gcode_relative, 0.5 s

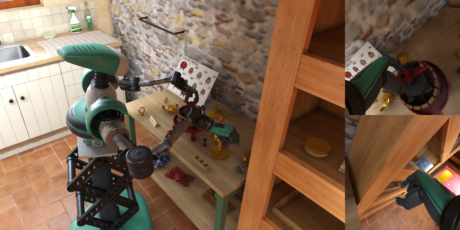R 555 -399 1060, 36 -21 -91, 79 -45 42, 18, tips 15 24 124, 15 70 126, 6 43 74, -10 40 66, -21 39 60. L 579 168 945, 1 0 -100, -96 -27 -1, 31, tips 17 -23 124, 24 -69 126, 7 -69 126, -10 -43 55, -22 -42 51. Base. Camera -2 -1305 1889, 25 80 -55, 95 -30 -1

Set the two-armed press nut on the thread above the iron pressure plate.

T1 G91 G1 X0.0 Y0.0 Z0.0 A0.0 B0.0 C0.0 S17.8
T2 G91 G1 X0.0 Y0.0 Z0.0 A0.0 B0.0 C0.0 S49.3
T2 M100 (thumb) -0.6 15.1 1.2
T2 M100 (index) 0.5 -12.2 1.3
T2 M100 (middle) 0.2 -13.3 1.4
T2 M100 (ring) 0.1 1.9 4.4
T2 M100 (little) -0.4 0.6 3.4
